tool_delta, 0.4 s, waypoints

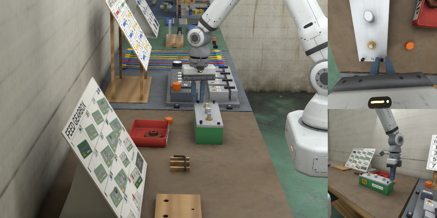R 126 590 1828, 0 100 0, -100 0 -9, 16. Base. Camera 672, 0 33 95, 100 -1 0

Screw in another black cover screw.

R500500500499500439484 B500500500
